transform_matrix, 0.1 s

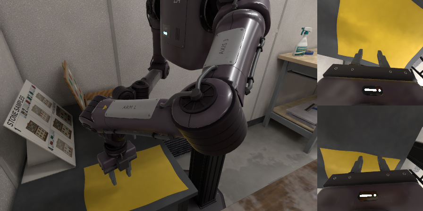R 319 -38 875, 0 -1 -100, -98 -22 0, 44. L 396 144 876, 0 0 -100, -98 -22 0, 44. Base. Camera 442 567 1393, -35 -79 -50, -91 41 -1
right matrix: 0.220 -0.976 -0.003 0.319 -0.976 -0.220 -0.005 -0.038 0.004 0.004 -1.000 0.875; gripper: 0.044
left matrix: 0.218 -0.976 -0.001 0.396 -0.976 -0.218 0.003 0.144 -0.003 0.000 -1.000 0.876; gripper: 0.044
base: 0.000 0.000 0.000

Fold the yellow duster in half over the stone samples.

right matrix: 0.090 -0.996 -0.001 0.333 -0.996 -0.090 -0.005 -0.016 0.004 0.002 -1.000 0.859
left matrix: 0.079 -0.997 -0.002 0.374 -0.997 -0.079 0.002 0.173 -0.002 0.001 -1.000 0.860
